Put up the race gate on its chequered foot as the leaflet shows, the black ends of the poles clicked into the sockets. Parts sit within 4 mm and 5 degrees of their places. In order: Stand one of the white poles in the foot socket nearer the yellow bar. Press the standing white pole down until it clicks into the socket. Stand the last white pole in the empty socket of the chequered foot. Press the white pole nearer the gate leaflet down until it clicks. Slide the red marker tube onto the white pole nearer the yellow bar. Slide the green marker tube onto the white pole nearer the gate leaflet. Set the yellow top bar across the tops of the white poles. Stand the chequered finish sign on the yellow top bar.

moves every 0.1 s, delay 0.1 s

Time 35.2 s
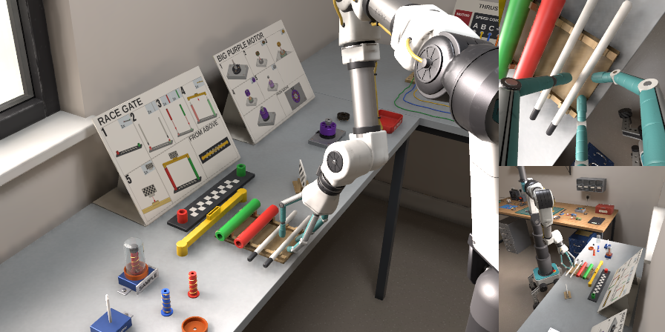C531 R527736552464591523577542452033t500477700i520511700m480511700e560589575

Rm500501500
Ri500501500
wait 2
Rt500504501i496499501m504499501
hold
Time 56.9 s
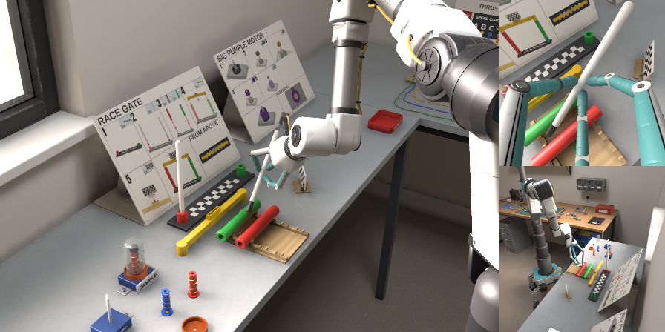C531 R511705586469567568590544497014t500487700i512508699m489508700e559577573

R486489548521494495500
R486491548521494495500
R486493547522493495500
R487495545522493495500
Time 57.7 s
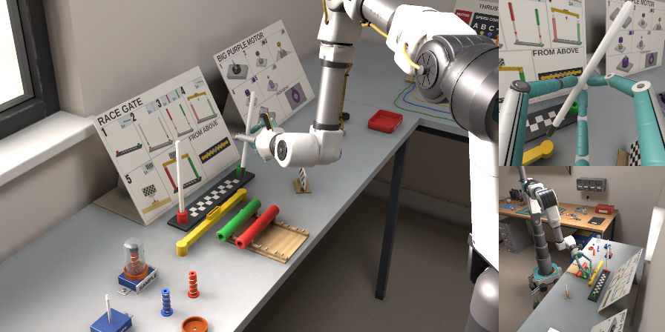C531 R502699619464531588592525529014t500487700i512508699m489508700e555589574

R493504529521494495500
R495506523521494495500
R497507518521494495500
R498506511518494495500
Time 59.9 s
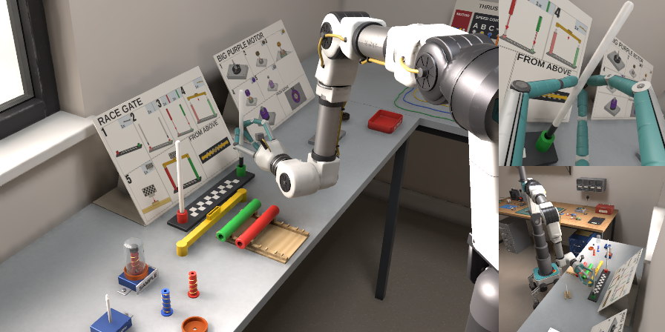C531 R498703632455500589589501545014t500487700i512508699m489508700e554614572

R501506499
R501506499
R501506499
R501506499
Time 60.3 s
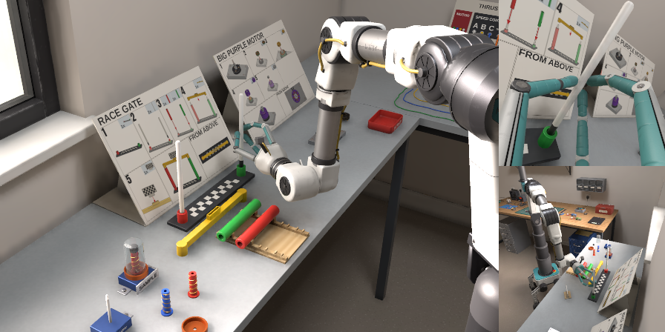C531 R498705632455500589589501545014t500487700i512508699m489508700e555617572

R501506499
R501506499
R501506499
R500505499
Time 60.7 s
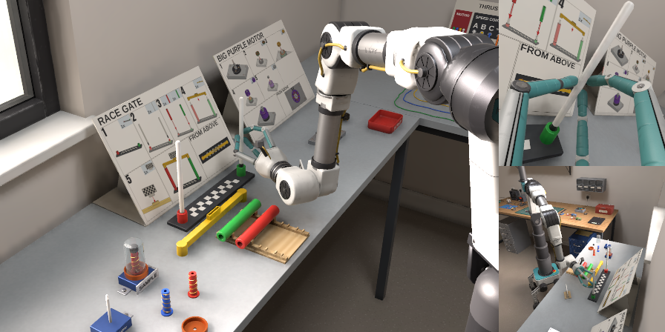C531 R498708632455500589589501545014t500487700i512508699m489508700e555619571

R501505499
R501504499
hold
R501500499
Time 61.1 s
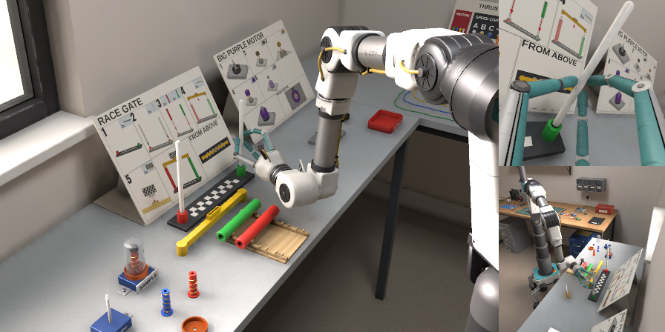C531 R498710632455500589589501545014t500487700i512508699m489508700e555621571

R501498499
hold
hold
hold
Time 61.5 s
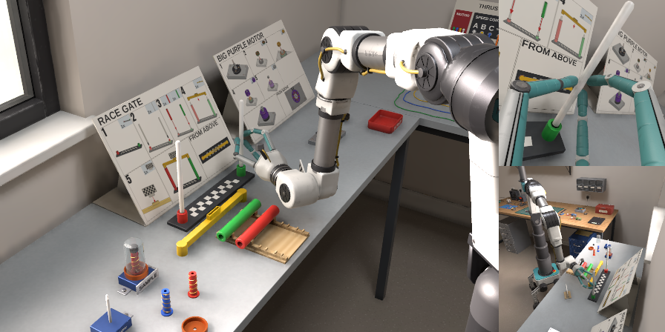C531 R498710632455500589589501545014t500487700i512508699m489508700e555621571

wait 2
Rt500507498i500499500m500499500
R501498499t500503499
R502495499t500499500i500499500m500499500
R502484500i501499500m499499500
R502470500t500498500i502500500m498500500
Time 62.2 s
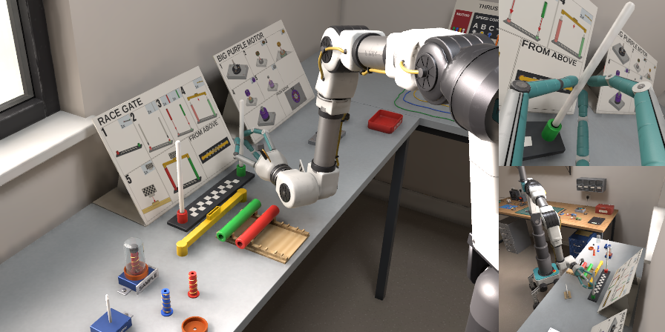C531 R498710632455500589589501545015t500487701i512509700m489509700e555621571

R501454499t500498500i503501500m498501500
R501443499t500497500i504502500m497502500
R501437499t500493500i507503500m494503500
R502438500t500494499i504502500m495502500
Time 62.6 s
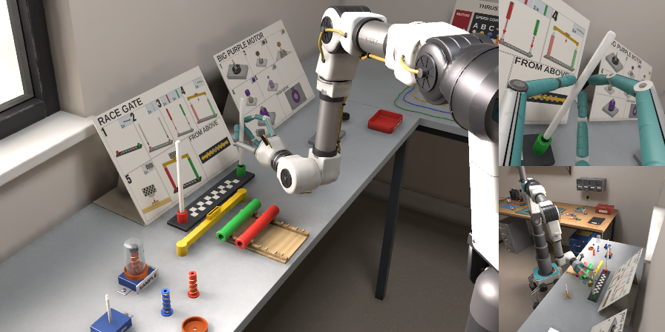C531 R498700632455501589589501545020t500484701i514509700m487509700e554609573

R505448503t500497499i502500500
R508462507
R510479510
R510490510501500500500
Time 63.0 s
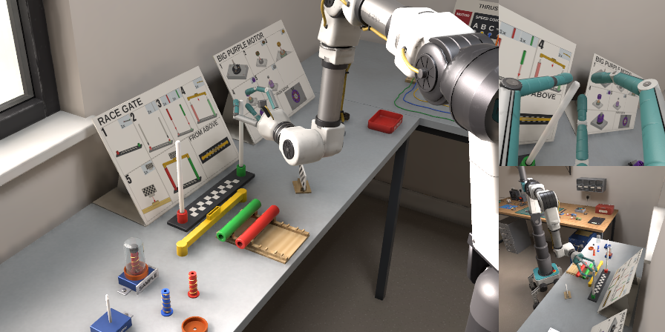C531 R500680633455501589589501545031t500478700i519511700m481511700e554590574

R507497507
hold
hold
hold
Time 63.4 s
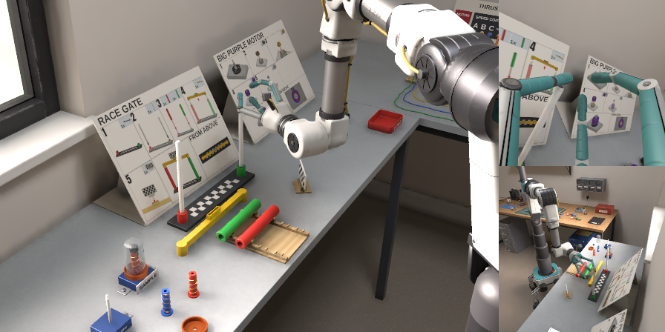C531 R502678636455500589589500545031t500478700i519511700m481511700e555588573

hold
R501500499
R501502499500501500500
R501504499
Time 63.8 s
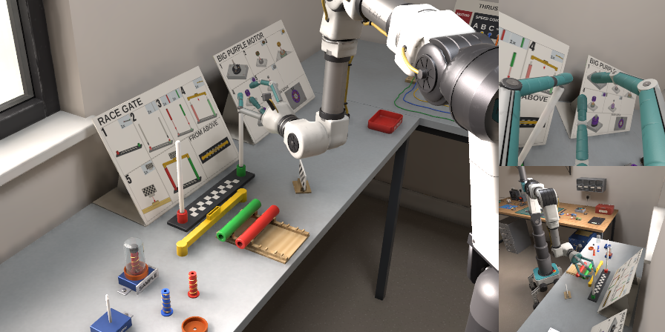C531 R502678636455500589589500545031t500478700i519511700m481511700e555588573

R501505499
R501506499
R501506498
R501507498
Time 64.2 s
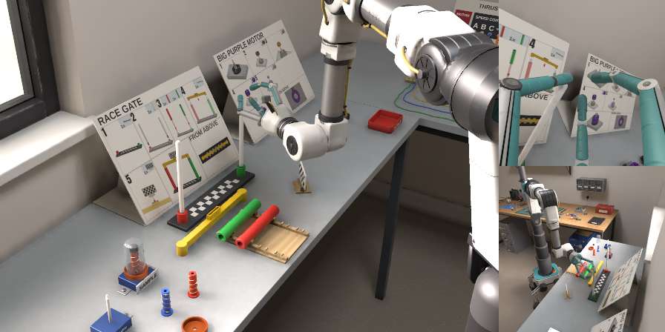C531 R502679636456500590590500544031t500478700i519511700m481511700e555590574

R501509498t500501500
R501511499
R501513499
R501515499
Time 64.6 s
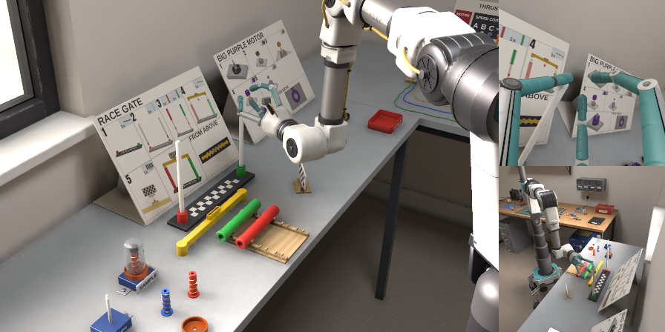C531 R502680636456499590590501544031t500479700i519511700m481511700e554592574

R501517498
R502519498
R502521499
R502523499t500501499
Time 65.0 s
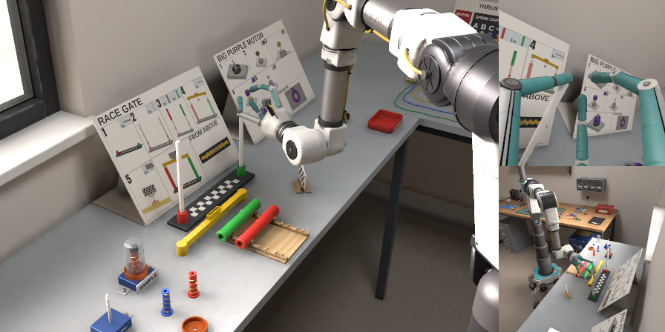C531 R502680636456497590590502545031t500478700i519511700m481511700e554594574

R502526499
R498502502500500499500
hold
Rt500502500
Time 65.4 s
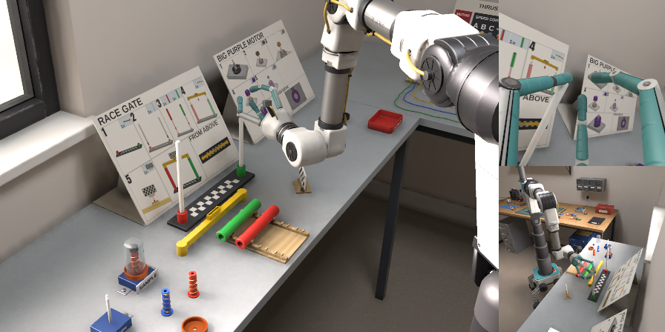C531 R502680636456496589589504545031t500478699i519511700m481511700e554596574

hold
R502503499
hold
R503501499t500495500i505503500m495502500
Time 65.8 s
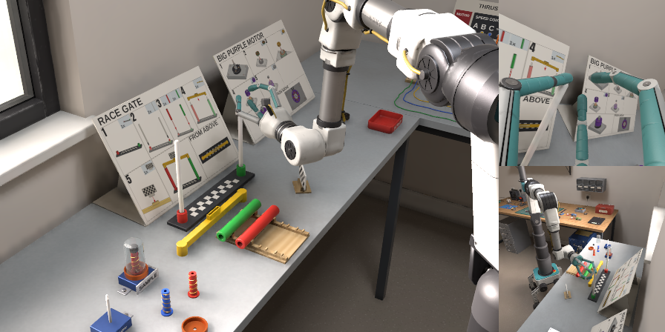C531 R501680637455496589589504545031t500478699i519511700m481511700e554594574

R503497498499500498500t500488500i509505500m491505500
R505492495496501497500t500487500
R507485488493502497500t500488501
R511481479489504499500t500498500
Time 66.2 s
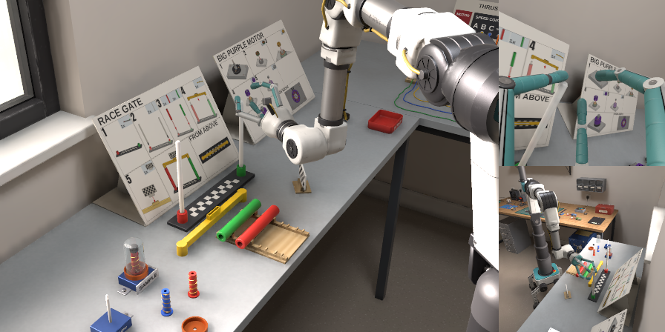C531 R502680637455499589589503545049t500468699i526515700m474515700e554592574

R513483469485505501500t500502500
R514489462482507502500t500503500
R513496458480508502500t500502500
R512503456479509503500
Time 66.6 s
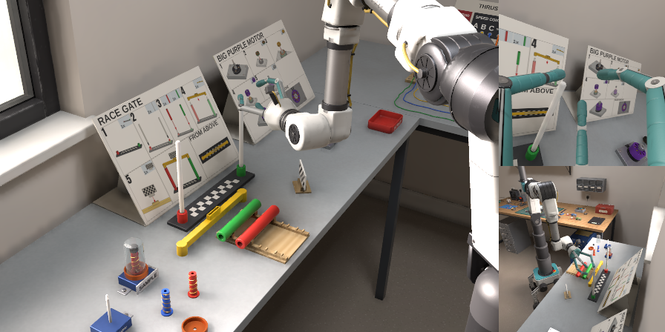C531 R505676628460513591592510539052t500467699i528516700m472516700e555578572

R510508456479509503500
R509512456479508503500
R507516455479508503500
R506519455479508503500
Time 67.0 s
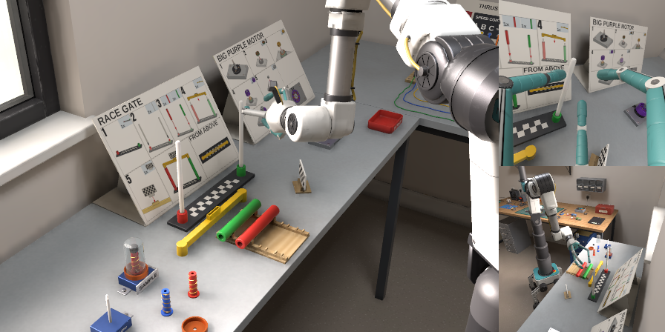C531 R509680614468534589594521526052t500467699i528516700m472516700e557570571

R505522455478509504500
R504524456478509503500e507503503
R503526457478509503500e507505504
R502527458478508503500e507508504
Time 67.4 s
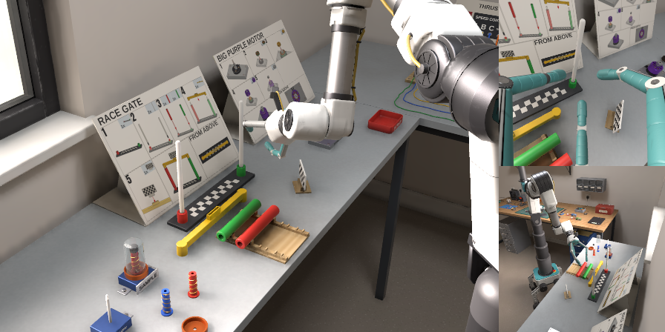C531 R511688598475554580595530510052t500467699i528516700m472516700e559569571

R502529460478508503500e504508503
R501530462479508503500
R500530464479508503500
R500529466478508503500
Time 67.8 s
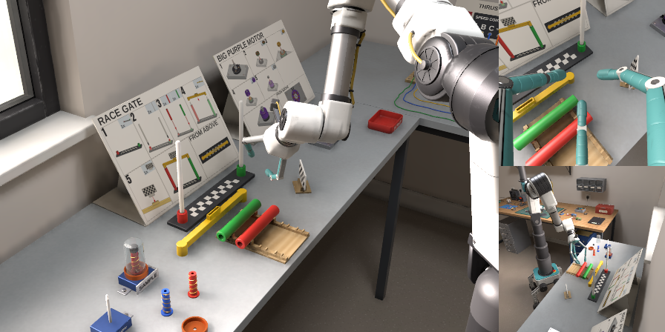C531 R512700584480571567594534493052t500467699i528516700m472516700e561571572

R500529469478509504500
R500528472478509503500
R499527475478508503500
R499525479478508503500
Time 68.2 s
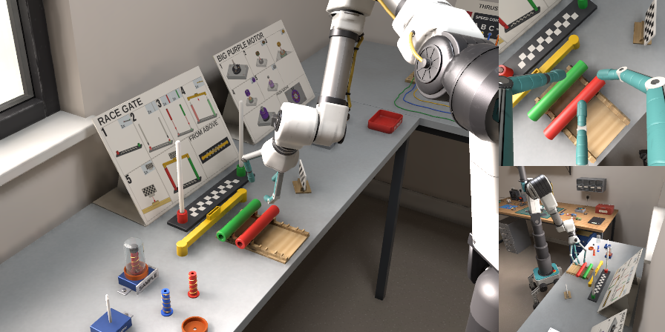C531 R511711572482585549591534475052t500467699i528516700m472516700e561574573

R499522483478508503500
R499519488479508503500
R499516492480508503500
R500512495482507503500
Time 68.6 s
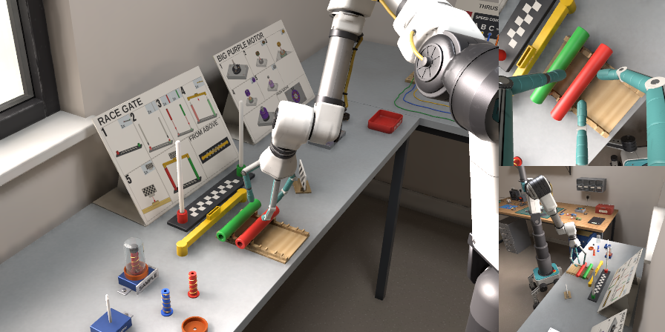C531 R511720565482594528586529459052t500467699i528516700m472516700e563574573

R500507497486505503500
R500503498491503502500
hold
hold
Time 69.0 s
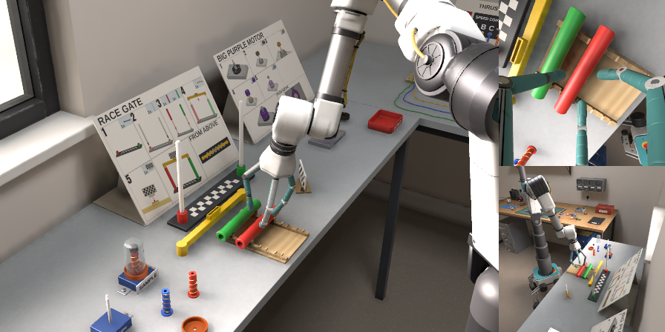C531 R510724563480597513582523448052t500467699i528516700m472516700e565573573

hold
hold
R501503500
R501508500
R500515501500499499500
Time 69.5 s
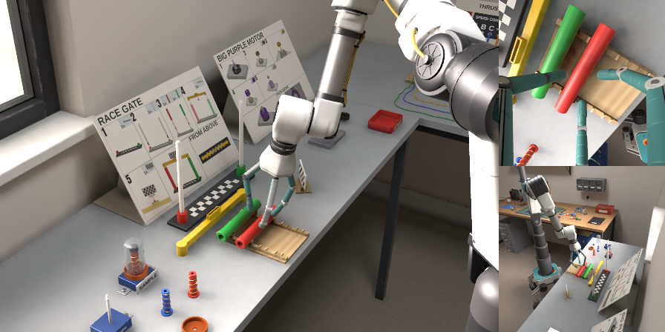C531 R510724563480597511582523448052t500467699i528516700m472516700e565573573

R499519501
R499520502
R499518501501500500500
R499513501
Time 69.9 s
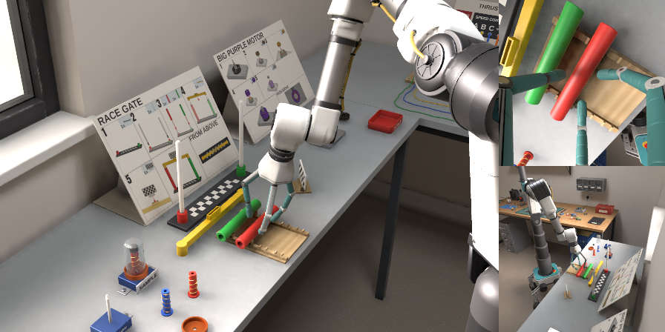C531 R510729563481598511583522448052t500467699i528516700m472516700e563578574

R499509500
hold
hold
hold
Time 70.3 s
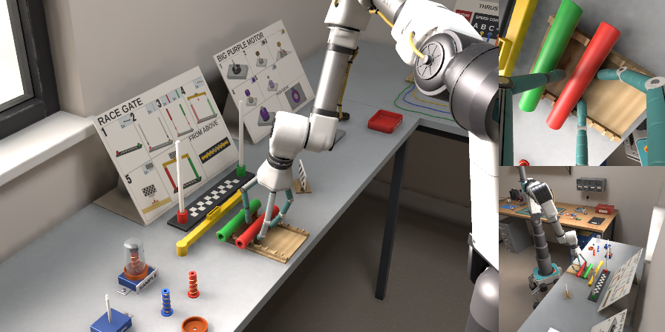C531 R509734564481597512583522448052t500467699i528516700m472516700e561582575

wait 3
R501499498
hold
hold
Rt500504501i494497500m506496500
hold
Rt500505501i495497500
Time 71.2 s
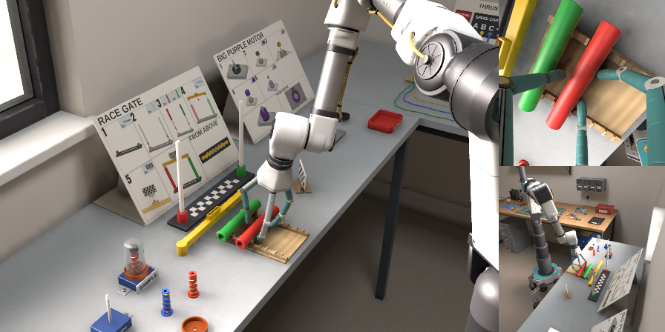C531 R509734564481597512583522448049t500469700i526515700m474515700e561582575

Rt500506500
Rt500506500
Rt500507500
Rt500508499m501499499
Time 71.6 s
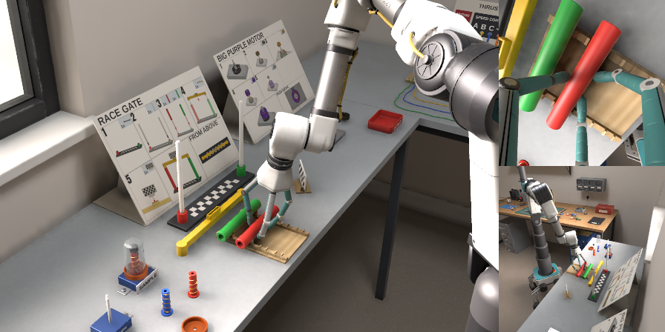C531 R509734564481597512583522448037t500475701i522512700m478513700e561582575

R501499499t500509498
Rt500510497i499498499m502497498
Rt500510497i499497499m502496498
Ri498495499m502493499
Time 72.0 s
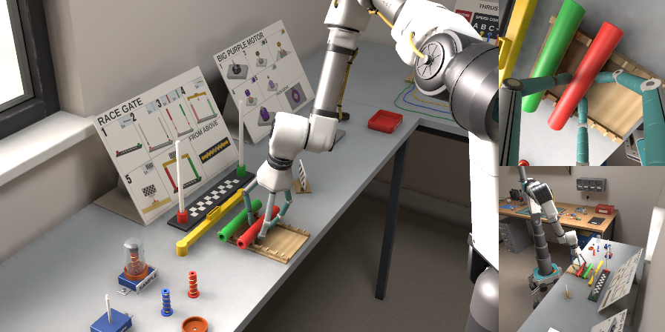C531 R509734564481597512583522448036t500479700i521514700m479514699e561582575

Rt500509498i498492499m502491500
Ri498491499
hold
R501497499
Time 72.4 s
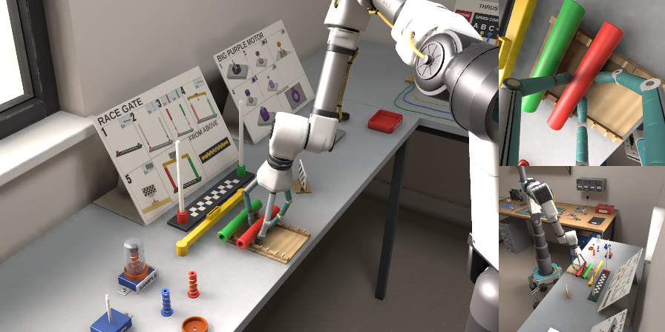C531 R509734564481597512583522448035t500478700i521513700m479513700e561582575

R500494499
R500489499501499500500
R500484499502498501500
R501481499506495502500
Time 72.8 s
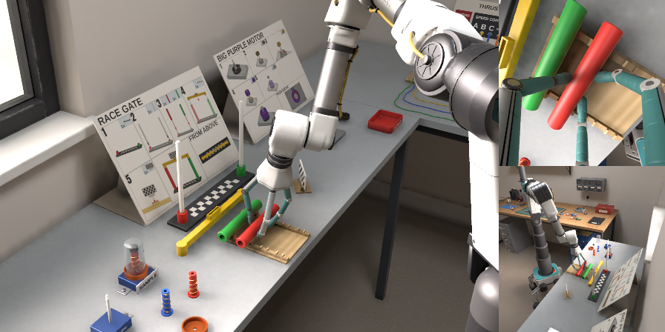C531 R509732564481597512583523449035t500478701i521513700m479513700e562581574

R501481499510492504500
R499482498513489505500e506500501
R496482499515487506500
R493480499516485507500
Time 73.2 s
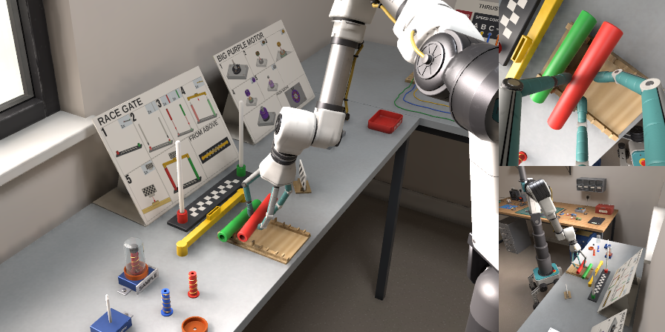C531 R508726564475595521586531460035t500478701i521513700m479513700e563578574

R491477500517485507500
R489473500517485507500
R487470501517486507500
R485468502517486507500
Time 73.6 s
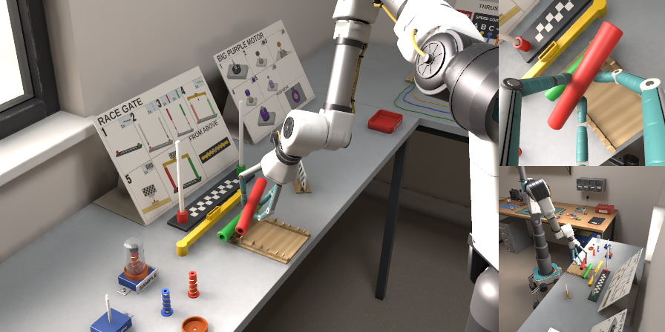C531 R504718565464587533588543483035t500478701i521513700m479513700e564578574

R484466503517485508500
R483464503517485508500
R482462504517485507500
R480461504518486507500e504493499
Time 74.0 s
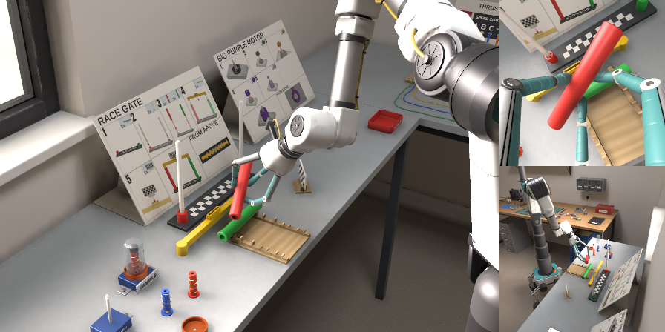C531 R498708567452577541586551504035t500478701i521513700m479513700e565575574

R479461504518486507500e504493499
R478460505517486507500e507491499
R478460506517485507500e504488497
R478460506517485508500e504489497
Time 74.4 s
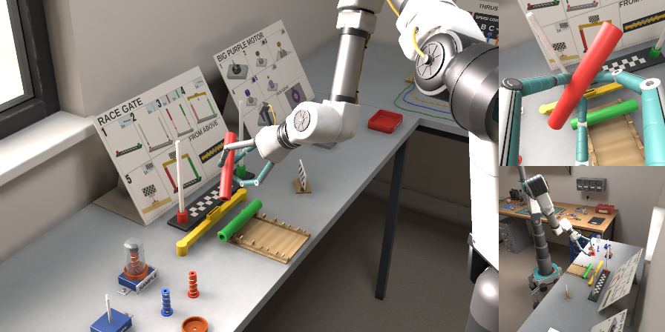C531 R489693570438563547578554531035t500478701i521513700m479513700e566572573

R478461506517485508500e504489497
R477461506517485508500
R477462506517485507500
R478464507517485507500
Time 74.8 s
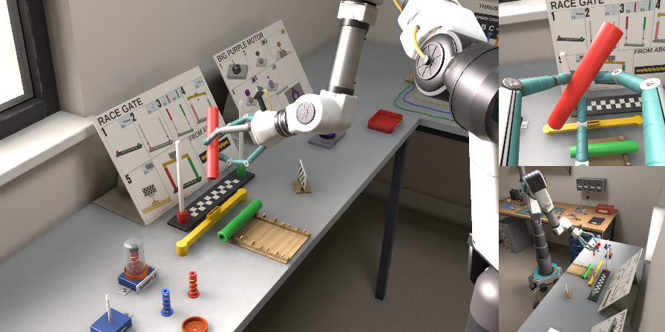C531 R481679572425548546566551555035t500478701i521513700m479513700e568568572

R479466507517486507500
R480469506517486507500
R480471506517485507500
R481474507517485507500
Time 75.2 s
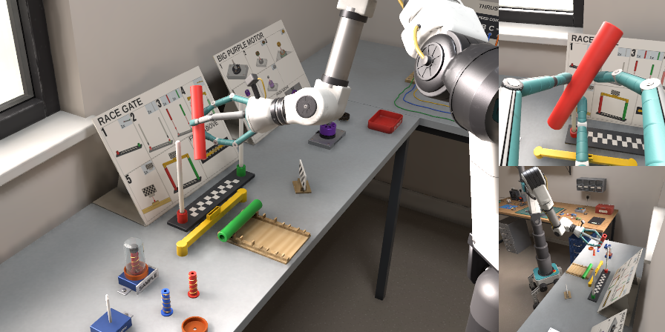C531 R473667574415533541552542574035t500478701i521513700m479513700e569564571

R482477506517485507500
R484481506517485507500
R485485506517485508500
R488490505517485508500
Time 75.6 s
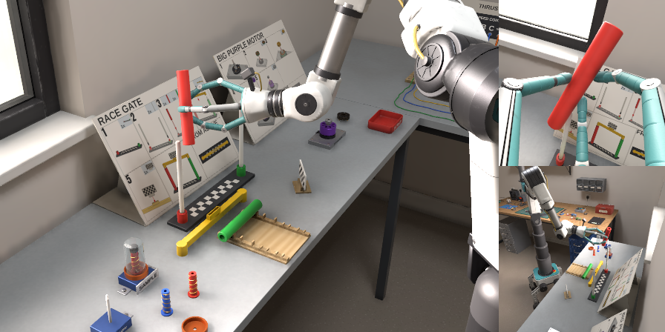C531 R466659576407519530535529589035t500478701i521513700m479513700e568563571

R490494505517486507500
R492499504517486507500
R494503503517486506500
R496505502514488506500
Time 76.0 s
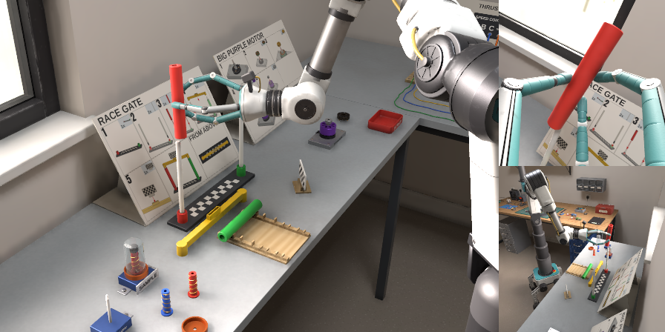C531 R462656577402506516517513598035t500478701i521513700m479513700e566567572

R498505502511491504500
R500504500507494503500
hold
hold
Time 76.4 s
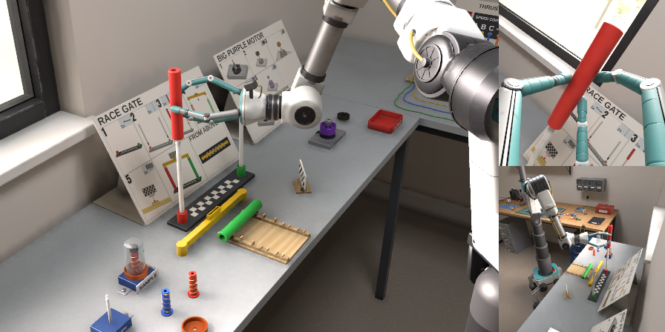C531 R461658578400500506506501600035t500478701i521513700m479513700e563572573

hold
R501498499
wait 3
R500499499
R500500499500500499500
R499502498
R500503498
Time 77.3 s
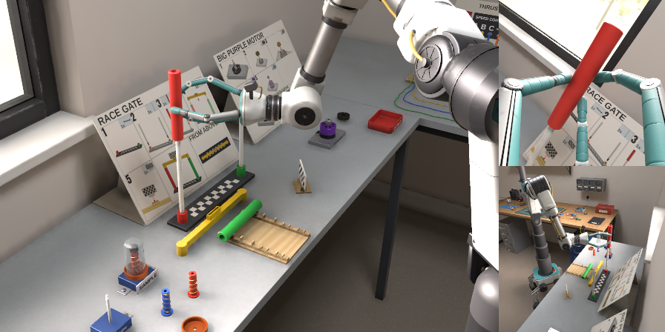C531 R461658578400500506506500600035t500478701i521513700m479513700e563573573

R500504498
R500505499
R501505499
R501505499
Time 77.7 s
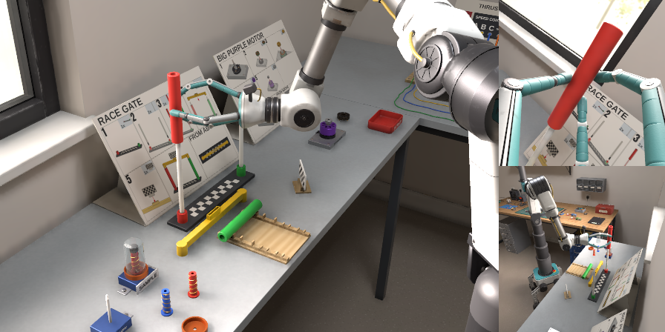C531 R460660577400501506506500600035t500478701i521513700m479513700e563574573

R501505499
R501504499
R501503499
hold
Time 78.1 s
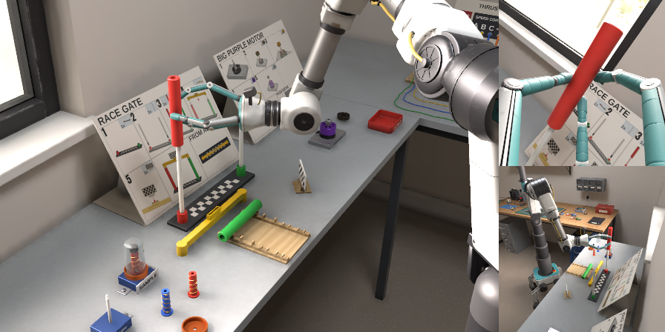C531 R460662578400501506506500600035t500478701i521513700m479513700e562576573

hold
hold
R501506498
R501515498
R501530498
